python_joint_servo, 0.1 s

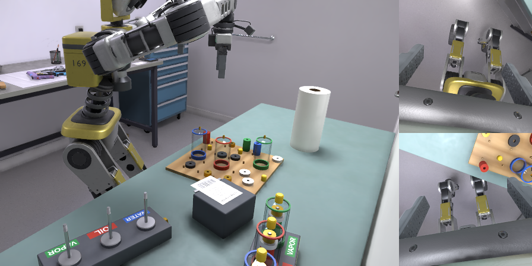R joints 115 31 -91 102 -66 97 -107, 394 -90 251, 0 0 -100, 0 -100 0, 110. L joints 125 40 -82 127 -50 97 -89, 254 115 287, 0 0 -100, 0 -100 0, 110. Torso joints 379. Base. Camera 311 -1145 476, 2 92 -39, 100 0 5
right.servo_j([2.007, 0.535, -1.590, 1.782, -1.159, 1.688, -1.872])
right.gripper.move(0.110)
left.servo_j([2.186, 0.703, -1.430, 2.211, -0.867, 1.696, -1.553])
left.gripper.move(0.110)
torso.move(0.379)
base.move(0.000, 0.000, 0.000)

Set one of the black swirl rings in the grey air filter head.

right.servo_j([2.032, 0.578, -1.593, 1.825, -1.137, 1.693, -1.740])
left.servo_j([2.186, 0.702, -1.430, 2.210, -0.866, 1.696, -1.552])
